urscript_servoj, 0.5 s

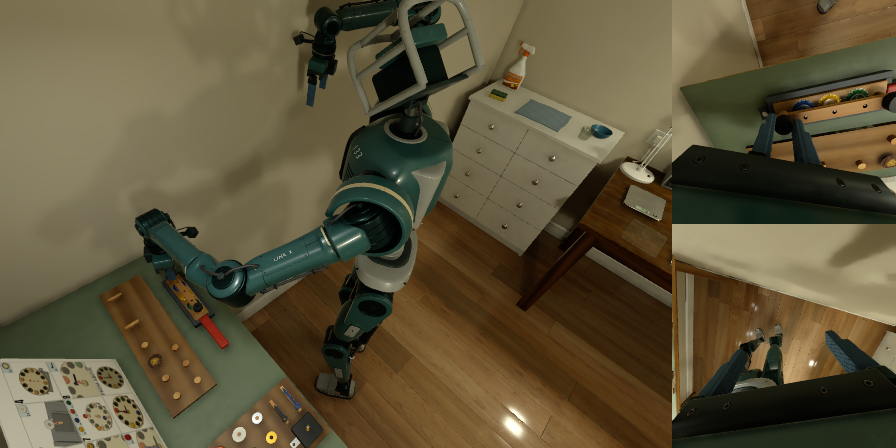R joints -3 133 28 122 133 -81 42, 327 -268 1274, 8 -2 -100, 0 -100 2, 110. L joints 60 35 -66 63 -114 84 -120, 562 281 914, 0 0 -100, -58 81 0, 24. Torso joints 508. Base. Camera 31 741 1810, 11 -67 -73, -95 -28 11
servoj([-0.0444, 2.3146, 0.4802, 2.1347, 2.3262, -1.4167, 0.7354]) # right
rq_move(0) # right
servoj([1.0533, 0.6034, -1.1514, 1.1039, -1.9902, 1.4746, -2.0864]) # left
rq_move(200) # left
set_torso([0.508])
set_base([0.000, 0.000, 0.0000])

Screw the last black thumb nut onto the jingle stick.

servoj([-0.0473, 2.3164, 0.4809, 2.1319, 2.3265, -1.4163, 0.7340]) # right
servoj([1.0917, 0.6097, -1.2365, 1.0956, -1.9387, 1.4386, -2.8263]) # left
rq_move(177) # left
set_base([0.000, 0.000, -0.0005])
